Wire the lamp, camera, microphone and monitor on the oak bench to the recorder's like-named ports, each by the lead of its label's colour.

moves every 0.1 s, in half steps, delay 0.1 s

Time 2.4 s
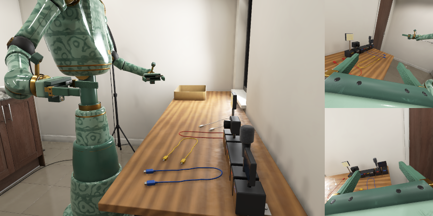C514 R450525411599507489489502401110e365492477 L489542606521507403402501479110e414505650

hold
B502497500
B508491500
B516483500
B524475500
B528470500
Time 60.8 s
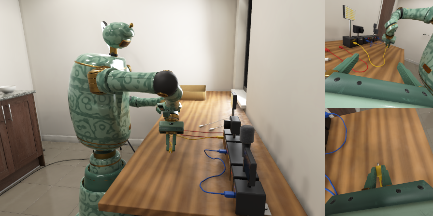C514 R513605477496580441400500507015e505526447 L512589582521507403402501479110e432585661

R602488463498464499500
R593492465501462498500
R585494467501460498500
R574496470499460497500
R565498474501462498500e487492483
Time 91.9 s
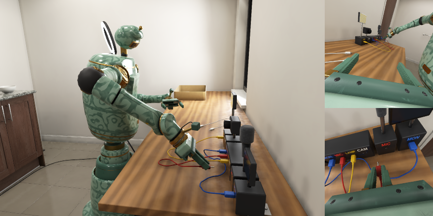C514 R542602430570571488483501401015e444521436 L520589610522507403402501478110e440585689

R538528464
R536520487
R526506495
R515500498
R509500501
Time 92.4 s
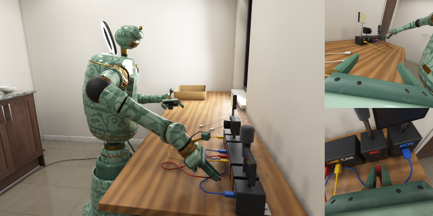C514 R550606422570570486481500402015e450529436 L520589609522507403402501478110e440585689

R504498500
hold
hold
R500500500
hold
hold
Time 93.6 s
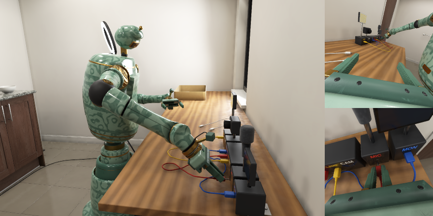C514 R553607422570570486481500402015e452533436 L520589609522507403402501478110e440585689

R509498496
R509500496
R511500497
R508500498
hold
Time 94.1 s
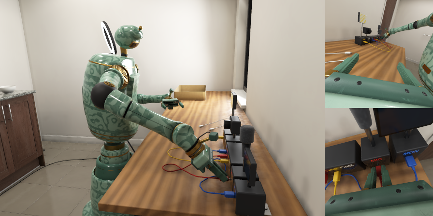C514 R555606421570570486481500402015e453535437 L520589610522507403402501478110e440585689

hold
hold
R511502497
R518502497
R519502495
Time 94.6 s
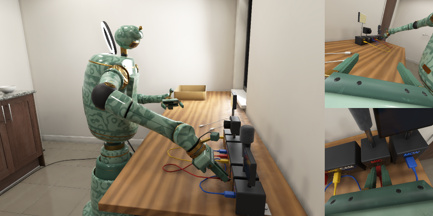C514 R556606421570571486481500402015e454536437 L520589610522507403402501478110e440585689

R522504495501500498500
hold
hold
hold
R504502498
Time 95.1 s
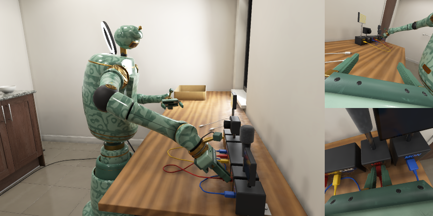C514 R558606421569571487481500402015e455537437 L520589610522507403402501478110e440585689

R497500501
R497500501
R497500501
hold
hold
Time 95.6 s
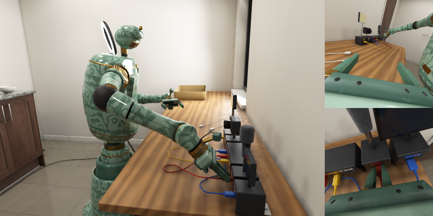C514 R558606421570570487481500402015e455536437 L520589610522507403402501478110e440585689

R499500502500500500516
R500500500
hold
hold
R500498500
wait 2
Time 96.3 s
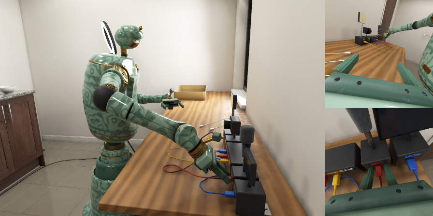C514 R558606421570570487481500402031e455536437 L520589609522507403402501478110e440585689

hold
R485478505500498500500
R470456510500494500500
R462442528500492500500
R463440550500490500500
R479456574500488500500e474464501
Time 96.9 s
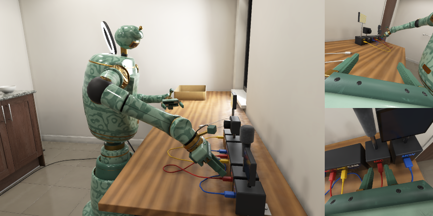C514 R553599423570570489484500401031e450528436 L520589609522507403402501478110e440585689

R495476593502488501500e488496500
R505488604502486501500
R507490605500484500500
R507490605500484500500
R507488605502482501500
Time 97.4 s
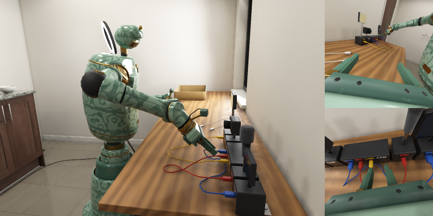C514 R551592447571570497496500400031e447524436 L520590609522507403402501478110e440585689

R505490604502482501500
R505490604500482500500
R505490604500482500500
R507490605500482500500
R506490602500482500500
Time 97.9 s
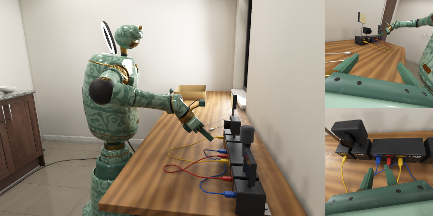C514 R553589475570571508512500401031e453531436 L520589609522507403402501478110e440585689

R506490602502482501500
R505490604502482501500
R504490601500482500500
R505490585500484500500
R505492566500488500500
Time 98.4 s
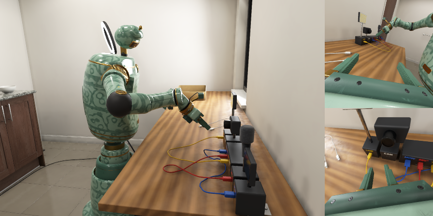C514 R554587503568571520528500404031e466544440 L520589609522507403402501478110e440585689

R502496536
R499498513
hold
hold
B500501501
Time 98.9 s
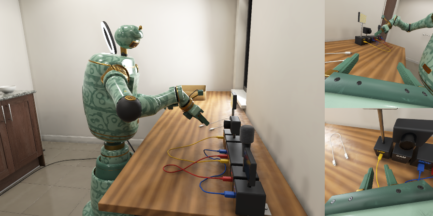C514 R555586512566571523533500406031e472549443 L520589609522507403402501478110e440585689

B503506506
B507515517
B511526530
R501500505 B516537541
B519545551
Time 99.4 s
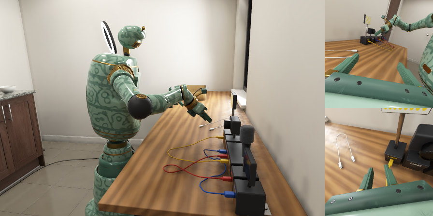C514 R562586529565571528539500408031e481548452 L521589624528507404404501472110e437585696

R501500503500500500500 B521552558
B523558564
B524561567
B525561568
B524559567
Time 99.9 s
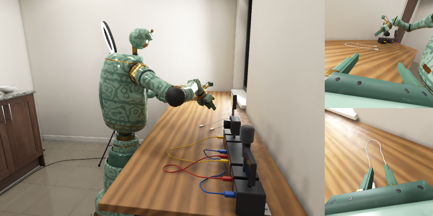C514 R580586592557571542559500420031e516549496 L518590675549507413413501451110e421585725

B522555562
B520549554
B518541546
B514531535
B509520522
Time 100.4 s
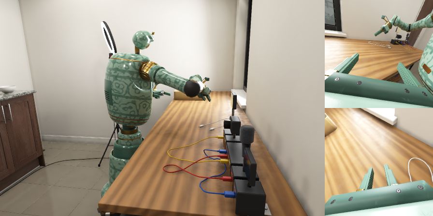C514 R583586651547571552574500433031e542549547 L505590719566507425425501434110e399585749

B504510511
hold
hold
hold
hold
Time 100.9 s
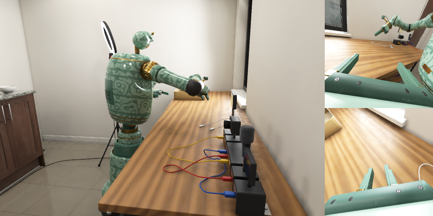C514 R582586658545571554576500435031e545549557 L503589725568507427427501432110e394585753

hold
hold
R499500497
R502506492500504504500
R505516480499512509500
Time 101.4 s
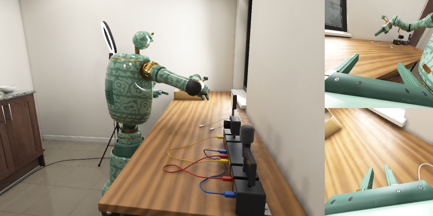C514 R582586658545571554576501435031e545548557 L503589725568507427427501432110e394585753

R509530461497520517500
R512542442495528523500e484498481
R512552423494536529500e478496475
R510562406494544534500e474492470
R508566386492554537500e473482467
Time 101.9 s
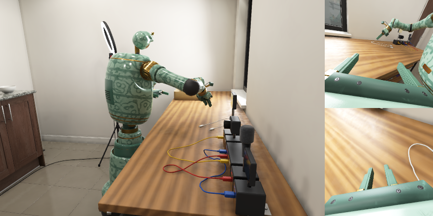C514 R585597643542581541556512418031e541547552 L503589725568507427427501432110e394585753

R502568368490564540500e471474466
R495562357485570540500e473466467
R487556343483576539500e474460470
R480544336480582537500e476456474
R475530333477588535500
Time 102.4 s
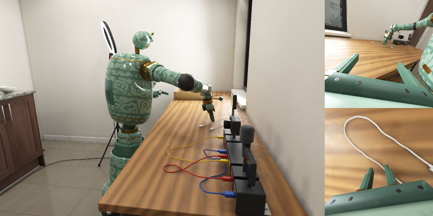C514 R584614605524597509491512401031e534539543 L503590725568507427427501432110e394585753

R471512335474590528500
R471496340471592525500e496434495 Le498500499
R472480352467592520500e506430506
R477466376466586514500e518432520
R485454397463584508500e525436529
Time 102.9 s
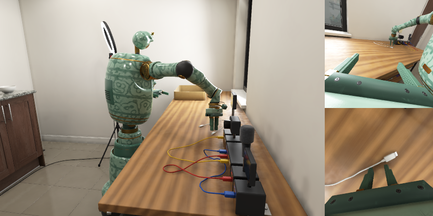C514 R577614564494597477421481442031e531522541 L503589724568507427427501432110e394585753

R492448420460582504500e533444539
R499448448462576501500e541452548
R508454472463570496500e548462557
R515464495464562494500
R517474515466556494500
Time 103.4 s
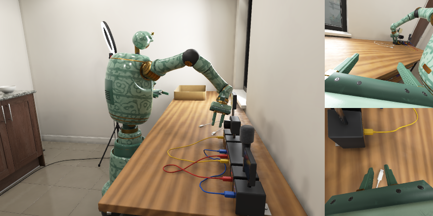C514 R577602548470586458405474516031e540508552 L503589725568507427427501432110e394585753

R515486533471550494500
R514498546474544493500e547508568
R512508554476538493500e542522558
R506516555480534495500e537526555
R501522557483530497500e534526556
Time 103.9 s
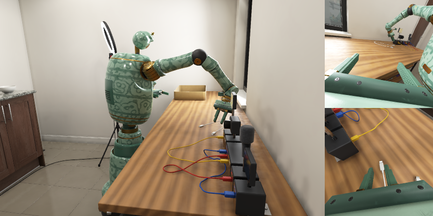C514 R581601559455576454420489559031e554508570 L503589725568507427427501432110e394585753

R496526556485526498500e527530552
R494526552488522497500e521526543
R493522543492518498500e516526531
R491520534494514499500e512522526
R493516524496508500500e507514519
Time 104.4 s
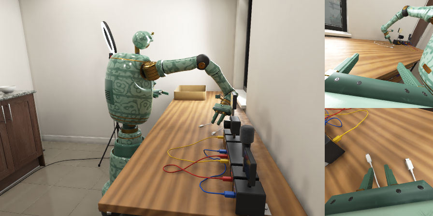C514 R580607572447572455435499576031e561515583 L503589725568507427427501432110e394585753

R498508515497504501500e504510509
R499502506e502508501
hold
hold
hold
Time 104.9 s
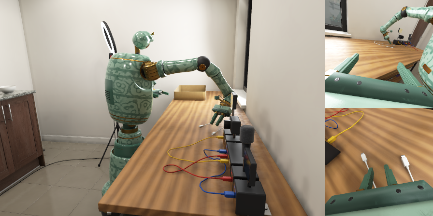C514 R579609575445570455437500578031e562518586 L503589725568507427427501432110e394585753

R495500466500486500537e488496465
R492500432501470498500e481492439
R491500418503464499500
R493498426500466500500
R496498456500480500500
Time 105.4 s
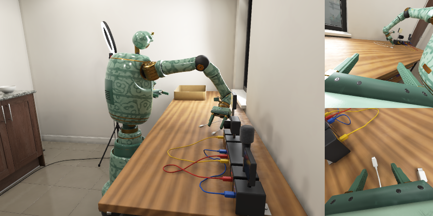C514 R578609562455571446423500563068e558516576 L503589724568507427427501432110e394585753

R498498485500492500500
hold
R500500500
hold
hold
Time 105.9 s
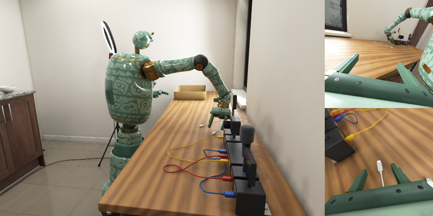C514 R577609558459571443419500558068e556516572 L503589725568507427427501432110e394585753

hold
hold
hold
R499500502
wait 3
R488510486500498500466
R478522475
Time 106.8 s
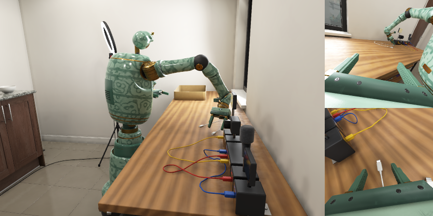C514 R577610558459571443419500558068e557516572 L503589725568507427427501432110e394585753

R482528480
R492526490
R498518496
R500510500
R500506500500500500500
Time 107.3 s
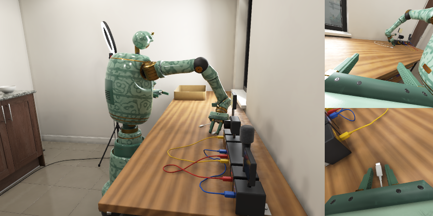C514 R574616555459571442418500558034e556519570 L503589725568507427427501432110e394585753

hold
hold
R498504499
R499500497503500499486
hold
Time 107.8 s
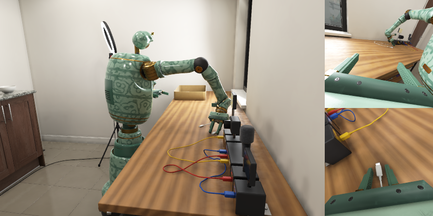C514 R574616555459570442418500558034e557519571 L503590725568507427427501432110e394585753

hold
hold
R498500499500500500480
hold
R496496500
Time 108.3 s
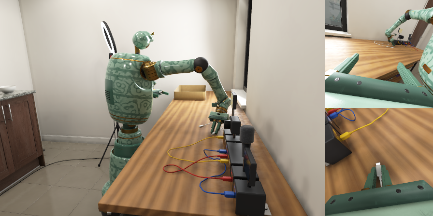C514 R574616554460571442418500557015e556519570 L503589725568507427427501432110e394585753

R485478502500496500500
R467456504500490500500
R445442497499482502500
R428440487499474502500
R422454474499468502500
